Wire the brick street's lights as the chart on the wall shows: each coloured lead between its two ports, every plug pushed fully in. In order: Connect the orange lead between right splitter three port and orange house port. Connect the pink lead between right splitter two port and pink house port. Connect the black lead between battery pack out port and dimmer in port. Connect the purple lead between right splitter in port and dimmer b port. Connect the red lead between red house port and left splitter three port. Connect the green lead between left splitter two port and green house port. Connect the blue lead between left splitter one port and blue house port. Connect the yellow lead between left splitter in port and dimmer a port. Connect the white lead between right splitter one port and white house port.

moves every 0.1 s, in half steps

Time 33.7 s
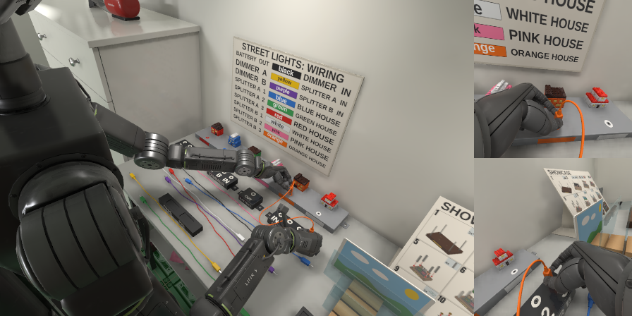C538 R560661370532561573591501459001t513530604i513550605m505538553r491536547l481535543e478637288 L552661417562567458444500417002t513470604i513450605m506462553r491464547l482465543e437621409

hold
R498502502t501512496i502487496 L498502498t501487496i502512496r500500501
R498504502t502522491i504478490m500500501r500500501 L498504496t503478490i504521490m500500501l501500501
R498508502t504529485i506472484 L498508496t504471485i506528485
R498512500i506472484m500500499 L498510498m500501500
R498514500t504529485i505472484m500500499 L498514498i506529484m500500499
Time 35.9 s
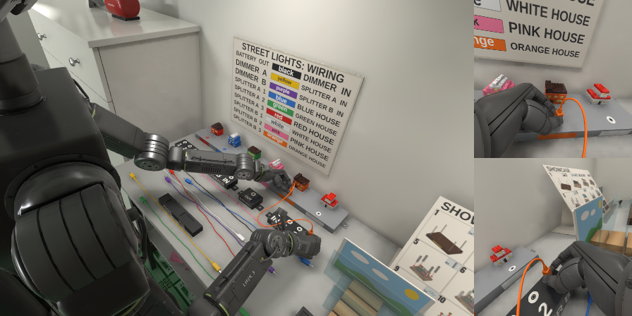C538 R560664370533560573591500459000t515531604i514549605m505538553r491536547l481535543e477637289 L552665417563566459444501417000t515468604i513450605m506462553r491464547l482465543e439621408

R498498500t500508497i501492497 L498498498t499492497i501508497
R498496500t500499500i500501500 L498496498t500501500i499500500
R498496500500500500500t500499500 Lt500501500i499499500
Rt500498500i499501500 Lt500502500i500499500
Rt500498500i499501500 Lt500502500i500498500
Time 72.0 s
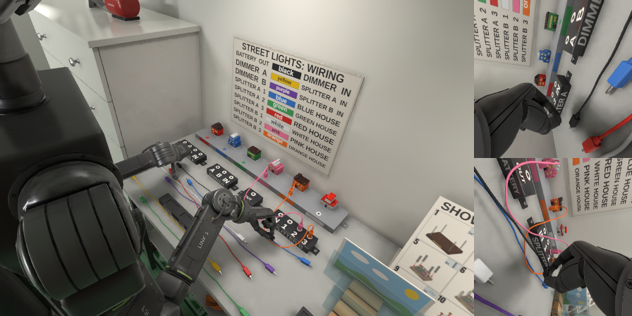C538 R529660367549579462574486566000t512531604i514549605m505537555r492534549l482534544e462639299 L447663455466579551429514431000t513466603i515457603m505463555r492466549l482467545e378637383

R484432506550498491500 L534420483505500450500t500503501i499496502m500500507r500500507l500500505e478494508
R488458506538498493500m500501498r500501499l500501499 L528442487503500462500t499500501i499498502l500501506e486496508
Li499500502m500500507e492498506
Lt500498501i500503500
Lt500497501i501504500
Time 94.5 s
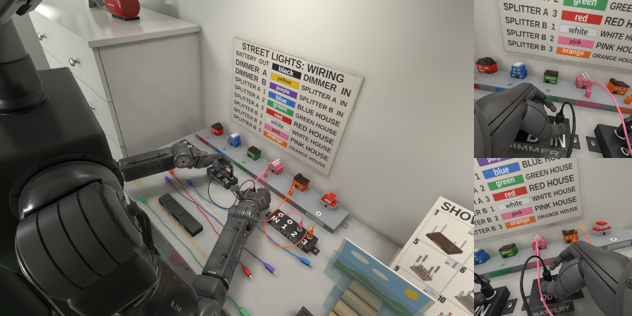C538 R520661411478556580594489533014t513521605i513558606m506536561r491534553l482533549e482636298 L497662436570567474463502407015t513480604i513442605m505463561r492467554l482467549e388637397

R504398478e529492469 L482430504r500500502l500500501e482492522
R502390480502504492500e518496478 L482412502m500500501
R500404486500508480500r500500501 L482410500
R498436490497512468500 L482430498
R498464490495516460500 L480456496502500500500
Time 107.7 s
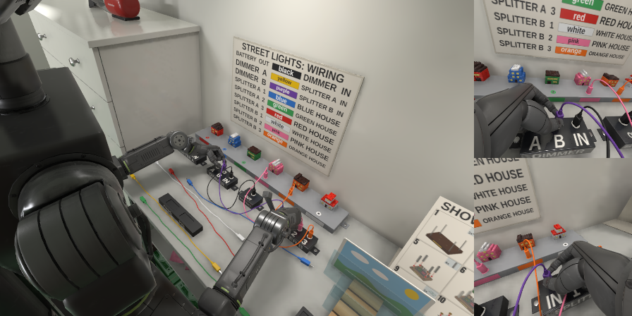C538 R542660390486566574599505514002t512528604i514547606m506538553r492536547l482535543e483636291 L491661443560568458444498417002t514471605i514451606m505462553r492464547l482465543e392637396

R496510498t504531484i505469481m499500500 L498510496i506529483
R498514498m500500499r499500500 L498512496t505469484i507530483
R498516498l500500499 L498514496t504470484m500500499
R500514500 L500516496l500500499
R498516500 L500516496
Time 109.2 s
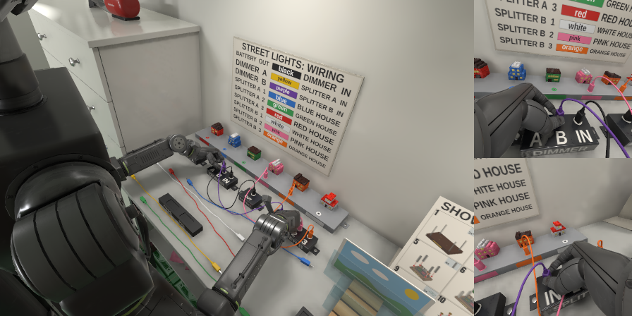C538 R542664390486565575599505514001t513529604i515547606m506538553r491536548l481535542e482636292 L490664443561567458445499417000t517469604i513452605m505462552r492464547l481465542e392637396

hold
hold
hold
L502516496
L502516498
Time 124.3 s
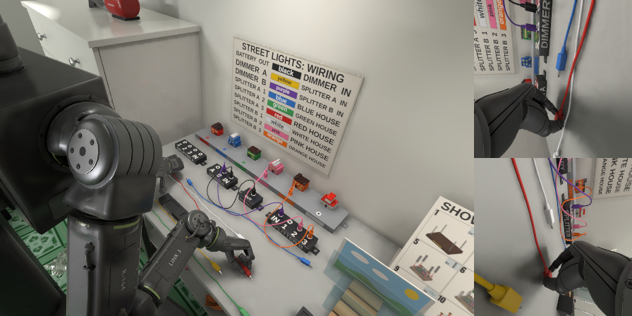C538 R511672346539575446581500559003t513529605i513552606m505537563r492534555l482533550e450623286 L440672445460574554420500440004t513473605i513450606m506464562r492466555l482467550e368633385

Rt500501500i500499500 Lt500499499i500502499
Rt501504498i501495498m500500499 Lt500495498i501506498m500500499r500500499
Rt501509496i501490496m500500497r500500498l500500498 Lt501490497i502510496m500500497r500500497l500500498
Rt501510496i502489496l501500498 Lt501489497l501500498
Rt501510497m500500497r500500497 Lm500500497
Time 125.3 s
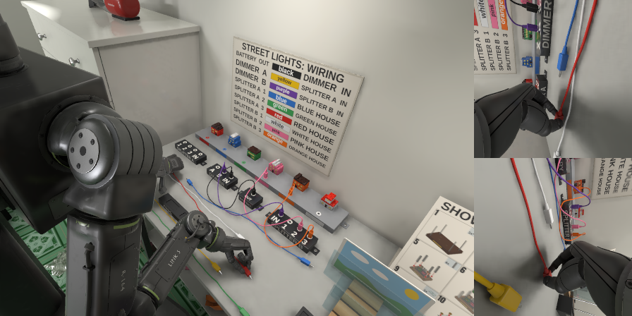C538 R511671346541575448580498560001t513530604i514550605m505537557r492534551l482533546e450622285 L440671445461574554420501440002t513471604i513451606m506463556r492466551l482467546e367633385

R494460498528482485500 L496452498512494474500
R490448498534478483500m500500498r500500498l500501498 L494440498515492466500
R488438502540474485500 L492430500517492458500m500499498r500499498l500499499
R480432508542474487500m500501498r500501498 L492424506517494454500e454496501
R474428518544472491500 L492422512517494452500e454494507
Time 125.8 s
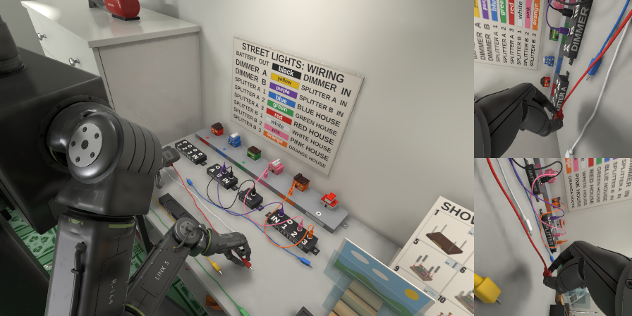C538 R510663346553579469571479567001t513530604i514550605m505537554r492533549l482534544e449614273 L440661445473576559425522438002t513471604i514452605m506463553r492466548l482466544e361633382

R464426527544472495500 L496424520513496452500
R459426537544472499500e503450454 L501430530511498450500
R453432549544472503500e505462468 L509440544509498450500
R451440563544474507500i501491497r499501499l500501499e508480482 L517450556505498450500
R452452583542474511500 L527464568501500450500
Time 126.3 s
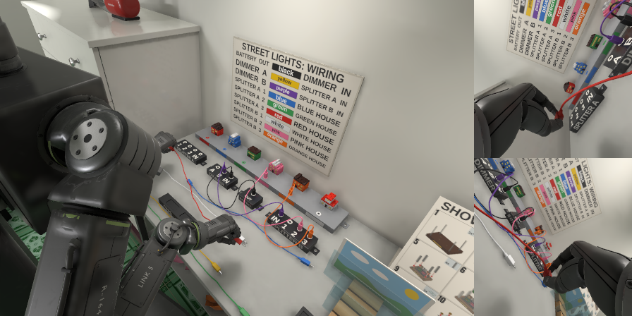C538 R502648355556583506558456569001t513530604i514550605m505538553r492535548l482534544e449605264 L442646451500576565440552439002t513471604i514452605m506462552r492465548l482466544e356632385

R456462603542474515500 L533476577499500450500
R462474621540474517500 L540486583495500452500e527498546
R468482633536474521500 L542494585493500454500t502490497i501509497r500499499l500499499e533496551
R475490640534476523500 L544496583489500458500e537494551
R481494644530478525500 L541498581487500460500e539492547
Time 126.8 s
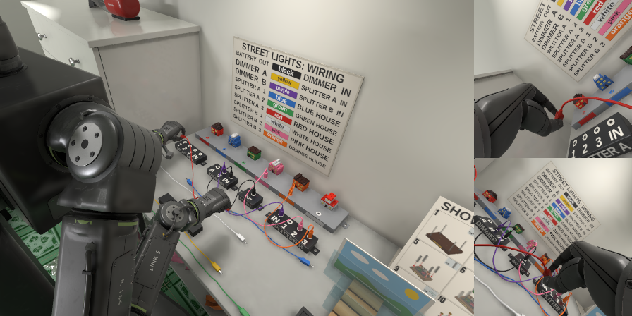C538 R494643376544583534553446565001t513530604i514550605m505538553r491535547l482535543e455614273 L449643466522574563458566437002t513471604i514452605m506462552r492465547l482465543e361632393

R485498646529478527500 L539498577485500460500e535488557
R487498646525480530500 L535498575483500462500e533486559
R489498646523480532500 L531498573479500464500e533484555
R491498648519482534500 L529498571477498464500e537484547
R495498648517482536500t502510497r500501500 L527498568475498466500e535480549
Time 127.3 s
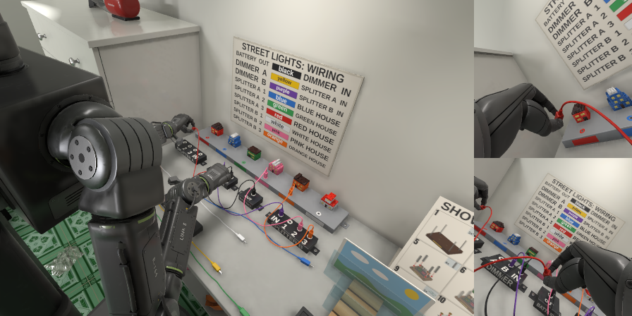C538 R490643409520582554555445563001t513530604i514550605m505538553r491535547l482535543e466627295 L458643482543573554477566429002t513471604i513451605m506462552r492464547l482465543e369629404

R497498648515484536500 L525498566473496468500e531478555
R495496648513486538500 L523498564471494471500e531476555
R491496648509486538500 L523498562469494471500e535474551
R483498646507488540500 L521498558467492471500
R473500643505488542500e537488637 L521500554463490471500
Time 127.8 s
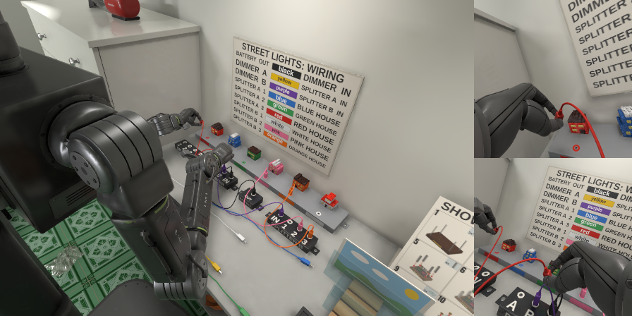C538 R488643438494579561562455564001t513530604i514550605m505538553r491536547l482535543e475631322 L463643495557571542493554416002t513471604i513451605m506462552r492464547l482465543e375625414

R458506633501490544500e542478629 L519504548461488473500
R446510619499492544500e538472619 L517508542460486475500
R438518603495494542500e516474608 L513516534458484477500
R434526589493496542500e492478596 L508524526458484477500
R433532579491496542500e478480588 L506532516458482477500
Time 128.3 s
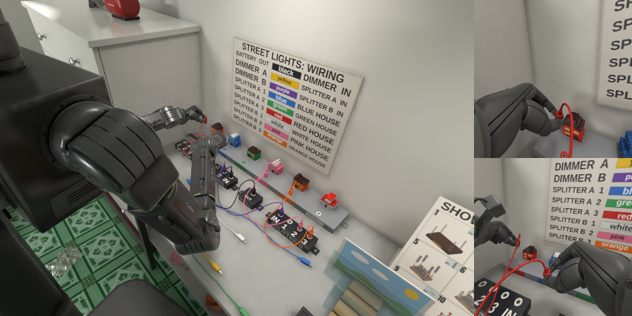C538 R477646462468574559569475568001t513530604i514550605m505538553r491536547l482535543e479627344 L467646503566570528509529405002t513471604i513451605m506462552r492464547l482465543e382620420

R437538571491498540500e472478583 L504536510458480479500
R439544567489500538500e469474579 L502544504460480483500
R443546561489500534500 L500546502466482485500
R453540549490500524500e479472566 L500542498476488490500
R465530537e491476550 L498532498
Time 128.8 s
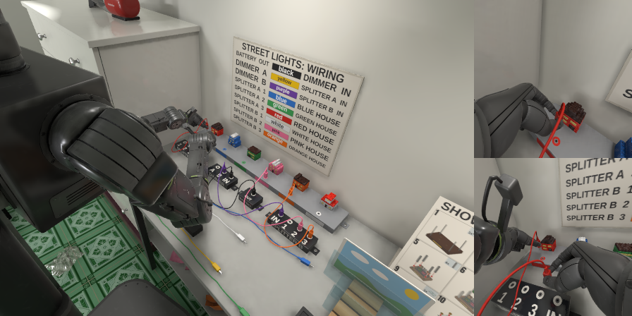C538 R465654475450568554572497570001t513530604i514550605m505538553r491536547l482535543e474623359 L468655505572567519523502403002t513471604i513451605m506462552r492464547l482465543e388618421

R478518520e497482532
Re500490518
L500500496t501490497i502511496
R498498500
hold
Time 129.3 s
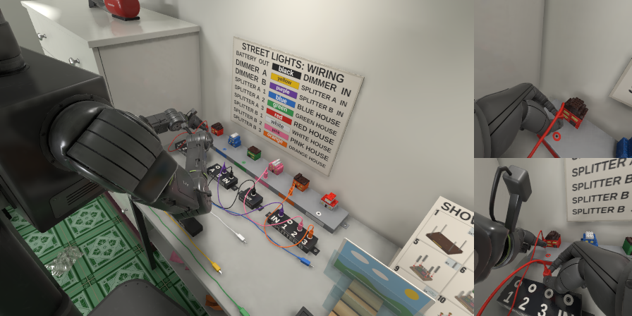C538 R462657477449567553572500570001t513530604i514550605m505538553r491536547l482535543e473621362 L468657504572567518524500403002t513471604i514452605m506462552r492464547l482465543e389618420

hold
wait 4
R498498496
L498496498
hold
hold
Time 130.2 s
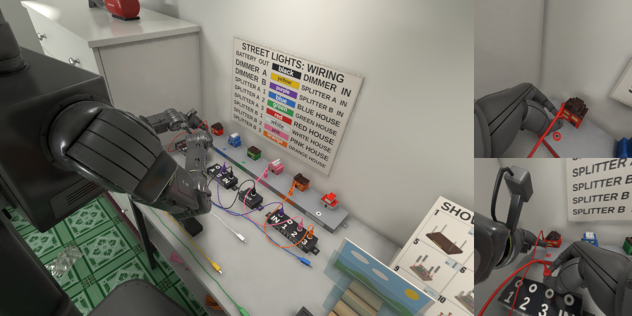C538 R462657477449567553572500570001t513530604i514550605m505538553r491536547l482535543e473621362 L468657504572567518524500403002t513471604i514452605m506462552r492464547l482465543e389618420

hold
R496500494500500502500 L502502492
R494504488 L502506488
R492506486 L504508484
R492508486500500502500 L502510486
R492510490 L502510488500500502500
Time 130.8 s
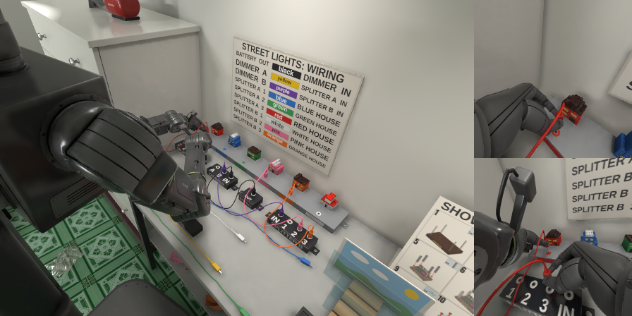C538 R461658476448567553572501570001t513530604i514550605m505538553r491536547l482535543e473622361 L468658503572567518524500403002t513471604i514452605m506462552r492464547l482465543e389619419

R496510494e506498502 L500512492
R498510496e512494506 L500512496
R500510498e514492506 L500512498
R500512498e510494506 L500510498
R500510498 L500508498
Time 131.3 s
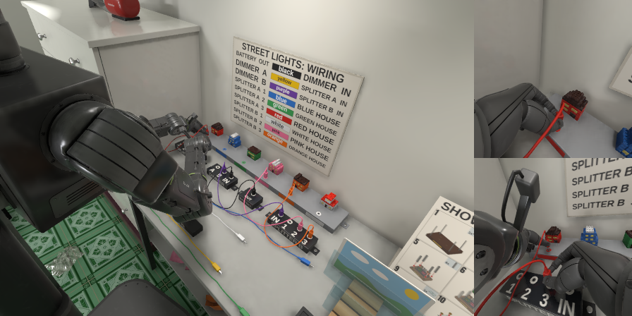C538 R460660475448567553572501570001t514530604i514550605m505538553r491536547l482535543e474622361 L468661502572568518524500403002t513471604i514452605m506462552r492464547l482465543e390619419

hold
hold
hold
L500500498
hold
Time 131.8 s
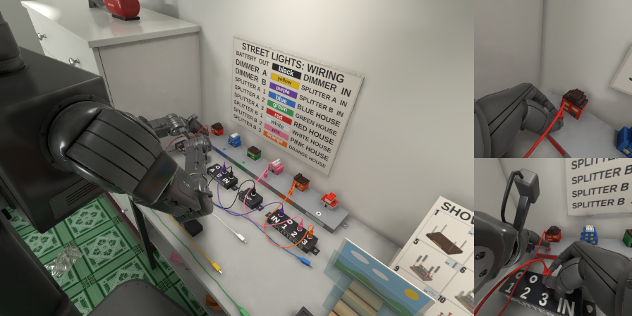C538 R460661475448566553572501570001t514530604i514550605m505538553r491536547l482535543e474622361 L468661502572567518524500403002t514471604i514452605m506462552r492464547l482465543e390618419

hold
R498504498t501518492i503483493m500500501r500500501l500500501 L500502498t501481493i503519492m500500501r499500501l500500501
R498506496t503529485i505473486 L500504496t503471486i506528484
R498508496t504532482i506469482 L500508496t504467482i507532480
R498512496i505468481r500500499l500500499 L500510496t504467482i506532480
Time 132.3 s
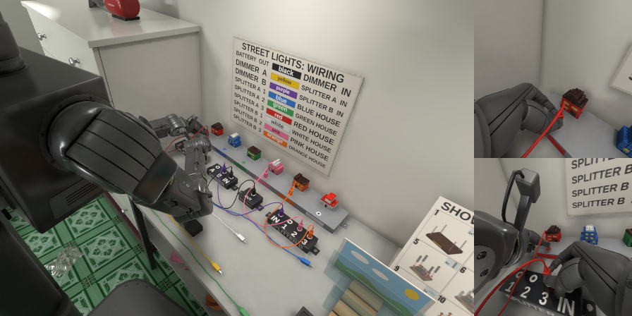C538 R460661475448566553572501570000t514532604i515550605m505538553r491536548l482535544e474622361 L468662502572567518524500403001t513471604i514452605m506462553r491464548l481465543e390619419

R498514498m500500499 L500514498r500499499l501500499
R498518498t503530483 L500516498t504467482
R498514498 L500514498m500500499
R498516498 L498514498
R498516498
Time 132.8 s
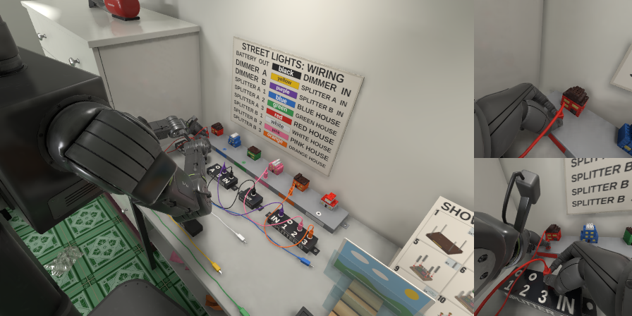C538 R460662475448566554572500570000t514532604i514550605m505538553r491536547l481535543e474622361 L468663502572567518524500403000t513470604i514452605m506462553r491464547l482465543e391618419

R498518498 L500516500
R498518498 L500516500
R498520498 L500518500
R498520500 L500518500
R498516500e504496506 L500520498
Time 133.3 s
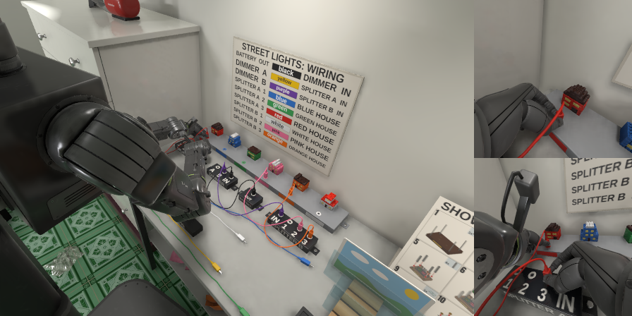C538 R460664475448566554572500570000t515532604i514550605m505538553r491536547l481535543e473621362 L468665502572567518524500403000t514470604i514452605m506462552r491464547l482465543e392618419

R498518498e506494506 L500516498
R498520498e508494506 L500518498
hold
hold
hold
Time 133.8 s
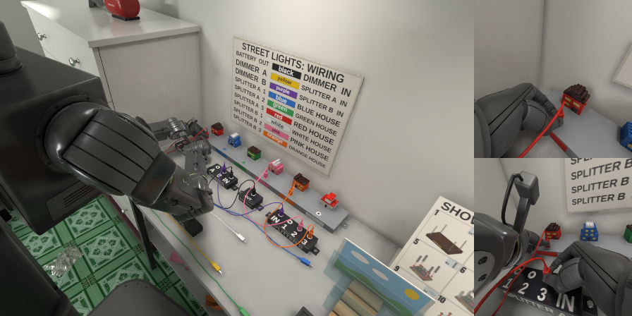C538 R460664475448566554572500570000t515532603i514550605m505538553r491536547l481535543e475621362 L468665502572567518524501403000t515470604i514452605m506462552r491464547l482465543e392618419

hold
R500508498498500500500t501524488i504475487 L500508498500500500500t502468483
R500498498500500500500t500509497i501491497 L500500498t501476489i504524487m500500502r500500501l500501501
R500496498t500499500i500501500 L500496498t499494497i501506496m499501506r500502505l501502505
R500496498t500499500 Lt498507500i499493500m499500506l501502504
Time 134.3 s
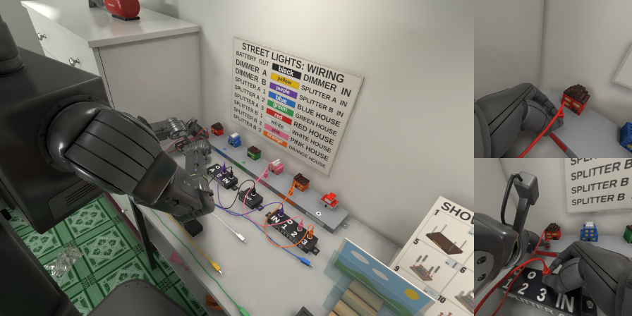C538 R460664475448566554572500570002t516530604i514551605m505538553r491536547l481535543e475621362 L468665502572567518524501403002t514471604i514451605m505463556r491465550l482466545e392618418

R498496498t500499500i500502500 Lt498509500i498491500m500501507l500501506
Rt500499500i500502500 Lt498509501i498490501r500500502
Rt499494500i499506500m500500501r500499501l500500501 Lt499505501i499495501m500501503r500500502l500500503
Rt498492500m500499505r500498503 Li500499500m500500502
Ri499503500m500500505r500499505l501498504 Lt500499500r500500502
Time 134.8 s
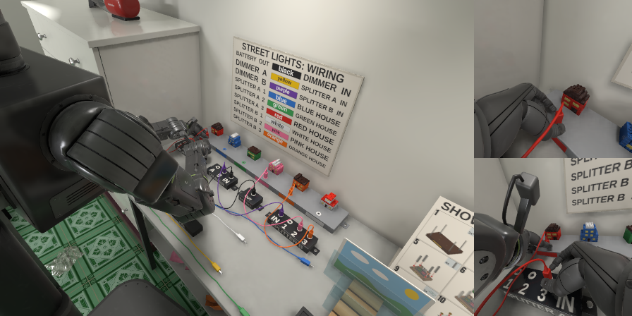C538 R460663475448566554572500570011t515524604i513557605m505537555r492534549l481535544e475621361 L468664502572567518524501403014t512480605i513442605m505464562r491465554l482467550e391619418

Rt498497500m500500505l501499503
R500496498t499498500i499500500m500501503r500500502l501499505 L498496498t500500499i500499500
R502482496t499499500m500500502r500500502 L492482498t500501500r500501501
R504462494m500500502l500499503 L486462498
R506426492r500500502l500500501 L480428494
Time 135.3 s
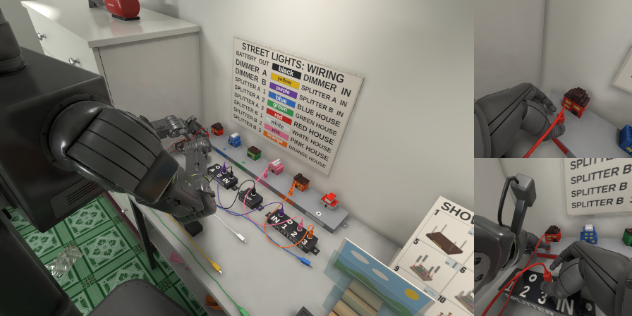C538 R461661475448566554572500570014t513521604i512558605m505537559r492534553l482533549e476621360 L467663502572567518524501403015t513480604i513442605m506464563r491466555l482467550e390619418

R506396490500500498500m500500502r500500502l500500501 L478398488e444510511
R506388480502498490500 L479392472e434506517
R505398468502496478500 L483404458e438504515
R503424454501494464500m500500501r500500501 L487432442e448510499
R503448440499494456500e533502465 L487456434e458516481
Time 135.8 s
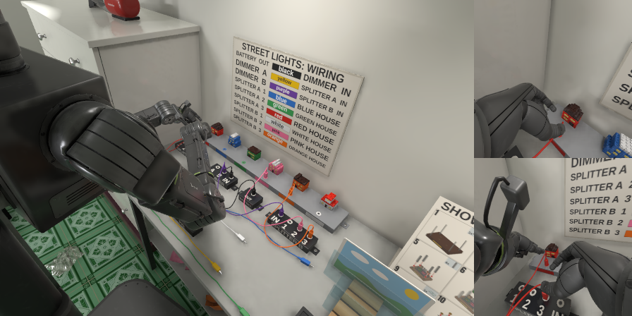C538 R462643471453570554571493570014t513521604i512558605m505537561r492534555l482533550e482622356 L463645497572567519525501403015t513480604i513442605m506464563r491466555l482467550e378621419

R505470424497494450500 L481476424506502502500e459524465
R506484408495494448500 L474492414512502504500e455528451
R508494392493496448500 L468500405522506510500
R512496378491496450500 L462506399530508515500
R516498368489498452500 L460508395538510521500
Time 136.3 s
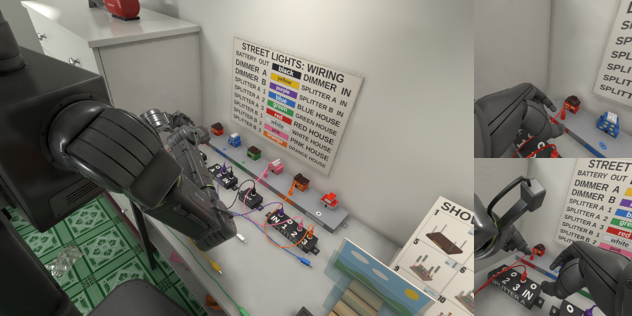C538 R465639450481585550561470573014t513521604i512558605m505537562r492534555l482533550e488624344 L457642479568569525521514403015t513480604i513442605m506464563r491466555l482467550e368627409

R519500362487500454500 L458512395542508525500
R521500358483504456500 L458514395543508529500e443520427
R523500356481506456500e508506398 L458516397543506531500e445514429
R525502354479508458500e482514386 L458518397541504533500e449510433
R527502353477508458500e454516375 L458520395541504535500
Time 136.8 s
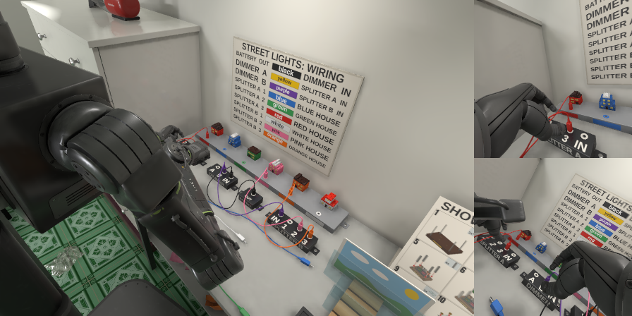C538 R470639425506591542554462575014t513521604i512558605m505537562r492534555l482533550e492625324 L450645461557572540512541410015t513480604i513442605m506464563r491466555l482467550e357631395

R527504351473510460500e436514369 L458522395537502537500
R529508351471512463500e424506365 L460522397535502537500
R531512351469516465500e414496366 L460526399531500539500
R533518351467518467500e406484366 L460528399527500542500
R533522353465518469500e400470368 L460530401523500544500
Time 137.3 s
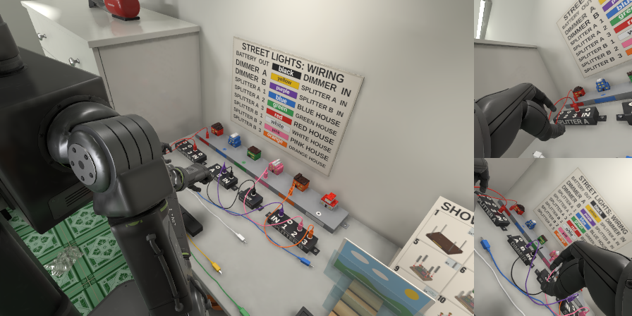C538 R477640396530592524551463578014t513521604i512558605m505537562r492534555l482533550e479626298 L441650441538574556498561421015t513480604i513442605m506464563r491466555l482467550e350631382

R533526353463520471500e394458374 L460530403521500544500
R535530355461520473500e388446382 L460530405517500544500e481492438
R535532355460522475500e384436392 L460532409513498544500e487490420
R537536357460522479500e380430408 L462530415509498546500e491488420
R541540357458522483500e385428424 L465528421505500546500
